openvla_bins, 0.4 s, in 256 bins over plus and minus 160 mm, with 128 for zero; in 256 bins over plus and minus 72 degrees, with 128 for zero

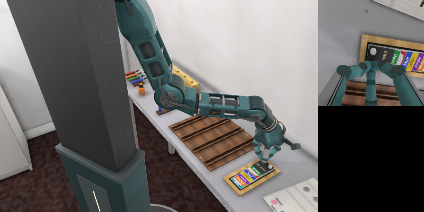R 380 187 937, 8 81 58, -99 14 -7, 0, tips 0 -7 152, 7 4 152, -7 4 153. Base. Camera 752, -5 -81 -58

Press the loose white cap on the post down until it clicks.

129 119 121 128 128 128 1 128 128 128 128 128 128 128 128 128 128 128 128
